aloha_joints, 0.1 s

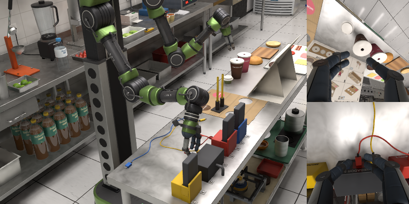R joints 5 26 80 -37 -99 -105, 621 -323 76, 0 6 -100, -3 100 6, 28, tips 0 -23 145, 12 22 146, -12 21 147. L joints 35 11 125 -45 -107 -114, 402 546 222, 22 22 -95, -52 85 8, 40, tips 0 29 145, 12 -28 146, -12 -28 147. Torso joints 705. Base. Camera 1245 -1390 965, -53 71 -47, 82 57 -7
[0.613, 0.198, 2.188, -0.792, -1.873, -1.987, 0.31, 0.000, 0.029, 0.145, 0.012, -0.028, 0.146, -0.012, -0.028, 0.147, 0.086, 0.455, 1.397, -0.641, -1.727, -1.826, 0.22, 0.000, -0.023, 0.145, 0.012, 0.022, 0.146, -0.012, 0.021, 0.147, 0.705, 0.000, 0.000, 0.000]

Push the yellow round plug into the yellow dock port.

[0.614, 0.198, 2.189, -0.792, -1.873, -1.988, 0.32, 0.000, 0.029, 0.145, 0.012, -0.027, 0.146, -0.012, -0.028, 0.147, 0.066, 0.361, 1.654, -0.720, -1.801, -1.891, 0.21, 0.000, -0.022, 0.145, 0.012, 0.021, 0.146, -0.012, 0.022, 0.147, 0.705, 0.000, 0.000, 0.000]
